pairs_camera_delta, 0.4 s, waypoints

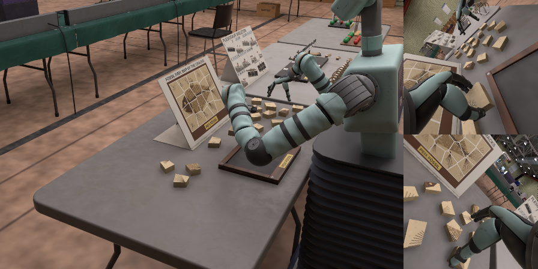R 351 -170 1893, -2 90 44, -84 -25 48, 81, tips 13 -10 103, 18 89 104, 3 90 105. L 135 -24 1646, -2 90 44, -13 43 -89, 44, tips 13 -11 104, 18 -68 105, 3 -67 105. Base. Camera 771, 2 -90 -44

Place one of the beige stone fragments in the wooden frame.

R: position x=+0 y=+0 z=+0 rotation rx=+0.1 ry=+0.0 rz=+0.0 thumb thumb_x=+0 thumb_y=+0 thumb_z=+0 index index_x=+0 index_y=+0 index_z=+0 | L: position x=-7 y=+45 z=-89 rotation rx=-0.4 ry=+5.6 rz=+2.0 grip=-15 thumb thumb_x=+2 thumb_y=-19 thumb_z=-3 index index_x=+0 index_y=+12 index_z=-1 middle middle_x=+0 middle_y=+5 middle_z=-1 | base forward=+0 left=+0 turn_left=+0.0
